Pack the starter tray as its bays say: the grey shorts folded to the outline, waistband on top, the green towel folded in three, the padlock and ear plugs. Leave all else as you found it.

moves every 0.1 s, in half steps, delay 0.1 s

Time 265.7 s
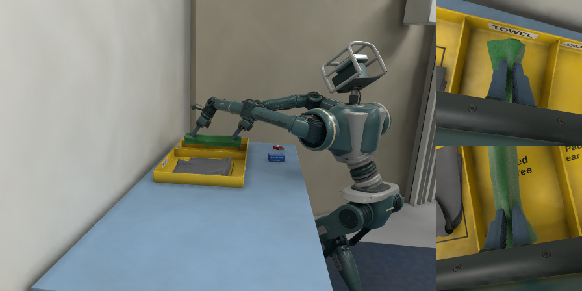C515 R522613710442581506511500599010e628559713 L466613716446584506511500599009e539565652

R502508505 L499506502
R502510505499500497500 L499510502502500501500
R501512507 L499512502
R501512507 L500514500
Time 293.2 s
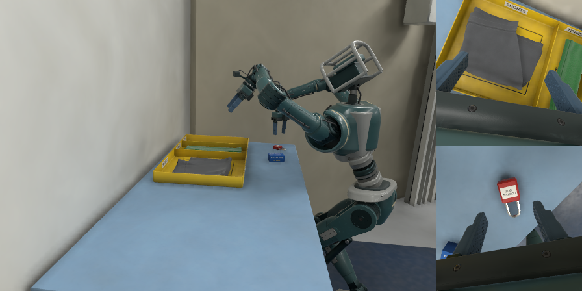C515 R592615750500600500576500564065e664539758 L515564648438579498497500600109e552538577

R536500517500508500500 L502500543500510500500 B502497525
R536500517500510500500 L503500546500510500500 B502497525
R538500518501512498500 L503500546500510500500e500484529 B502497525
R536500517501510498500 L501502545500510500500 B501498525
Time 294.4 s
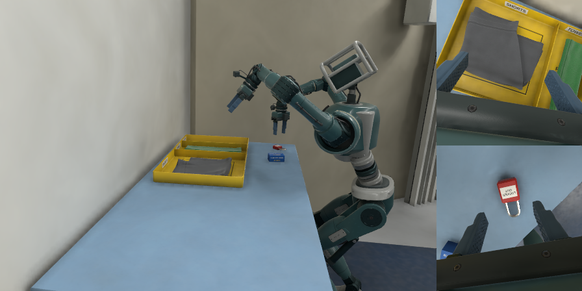C515 R592615750499600500576501565065e662540769 L515564648438579498497500600109e564532577

R538500518501510498500 L502500543500510500500 B502498525
R536500517500510500500 L502500543500510500500 B502497525
R536500517498510499500 L503500544500510500500 B501497525
R536500517498510499500 L503500544500510500500e498492528 B501497524
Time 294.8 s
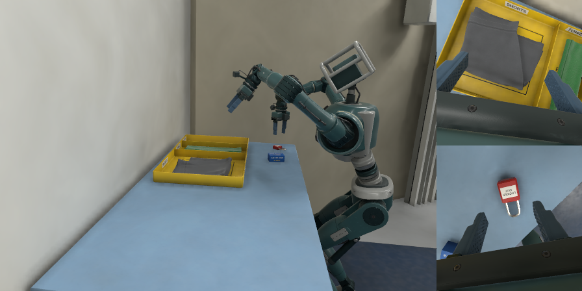C515 R592615750500600500576500565065e661542774 L514564648438579498497500600109e567531578

R535500515500510500500 L503500541500510500500 B501498523
R532500516502510501500 L503500541500510500500 B502498523
R532500516501508498500 L503500541500510500500 B502498523
R532500516501508498500 L502500538500510500500 B502498522
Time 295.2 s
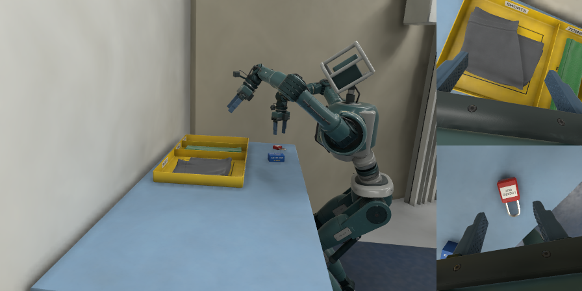C515 R592615750499600500576501565065e661547777 L515564648438579498497500600109e571530579

R531500515500508500500 L502500537500508500500 B501498521
R531500515500508500500 L503500535500508500500 B501498520
R529502514500508500500 L501500534500508500500 B501498520
R527500513500508500500 L501500534500508500500 B501498519
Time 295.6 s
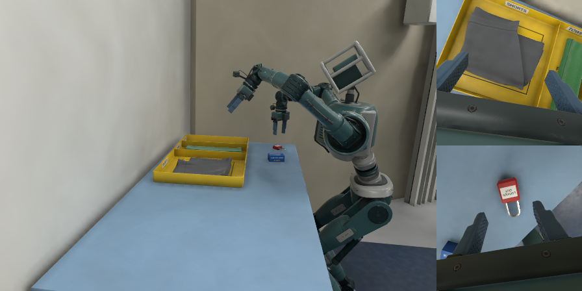C515 R592615750500600500576500565065e660552781 L515564647439579498497501600109e573530579

R527500513500508500500 L502500532500506500500 B501498518
R528500511500506500500 L502500532500506500500e499494520 B501498517
R523500511500506500500 L501500529500506500500 B501498517
R522500510501506498500 L500500527500506500500 B501498516
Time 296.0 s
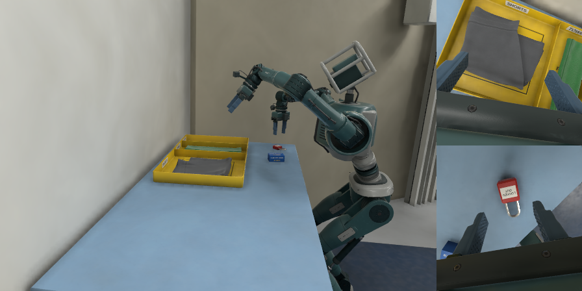C515 R592615750499600500576501565065e659560784 L515564648439579497497501600109e576530580

R522500510501506498500 L501502525502506501500 B501498514
R520500509500506500500 L501502525502506501500 B501499513
R518500509 L502500523500506500500 B501499512
R516500508500504500500 L500500518 B501499512
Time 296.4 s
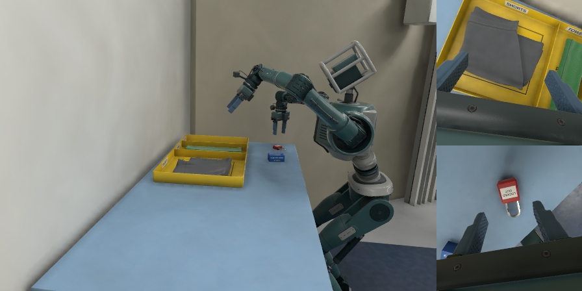C515 R592615750500600499576501565065e657567786 L515564648438579498497500600109e578530581

R514500507500504500500 L500500518500504500500 B500499511
R514500507500504500500 L500500518500504500500 B500499509
R513500506 L502500514500504500500 B500499508
R511502505501502498500 L501500512 B501499507
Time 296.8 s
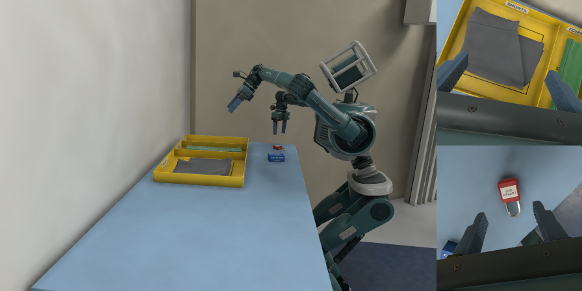C515 R592614750499600499576501565065e656574786 L515564647438579498497500600109e579530581

R507500503501502498500 L500500509500502500500 B501499506
R505500503500502500500 L499500506500502500500 B500500504
R505500503 L499500506 B500500503
R504500502500502500500 L500500504 B500500502
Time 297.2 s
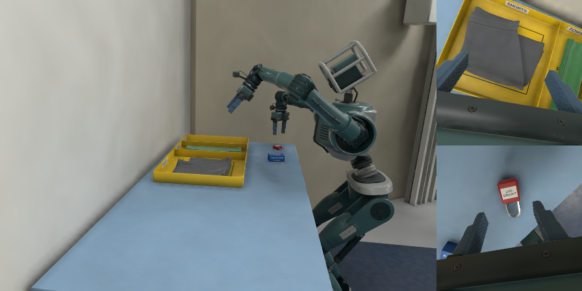C515 R592615750500600500576500565065e654577787 L515564647438579498497500600109e580530582

L501500503
hold
hold
hold
